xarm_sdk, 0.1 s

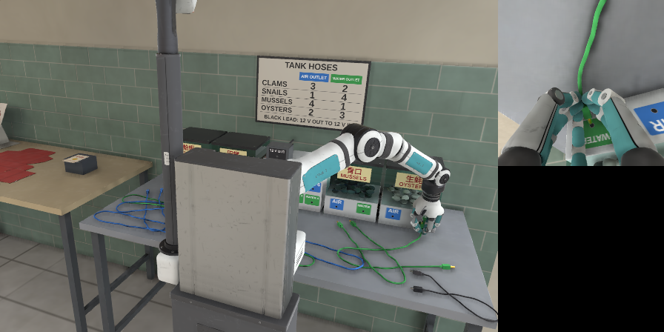R 651 -459 37, 22 0 -98, 93 31 21, 13, tips 0 -12 146, 12 -1 145, 12 12 146, -12 7 145, -3 -2 141. Base. Camera -824 -307 751, 88 34 -34, 37 -93 2
arm.set_servo_cartesian([650.8, -458.8, 37.4, 168.1, 3.7, 107.5])
arm.set_gripper_position(69)
arm.move_thumb(0.0, -12.2, 145.9)
arm.move_index(12.3, -1.1, 145.2)
arm.move_middle(12.0, 12.3, 146.4)
arm.move_ring(-12.1, 6.9, 145.5)
arm.move_little(-3.4, -2.1, 141.4)
base.move(0.0, 0.0, 0.0)

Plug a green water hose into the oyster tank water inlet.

arm.set_servo_cartesian([660.4, -458.8, 36.0, 168.4, 3.8, 107.5])
arm.set_gripper_position(0)
arm.move_thumb(0.0, 2.7, 136.9)
arm.move_index(-7.2, 2.5, 132.4)
arm.move_middle(-3.8, -5.5, 132.4)
arm.move_ring(4.8, -6.2, 132.4)
arm.move_little(8.5, 2.9, 132.6)
base.move(-0.1, -0.1, 0.0)
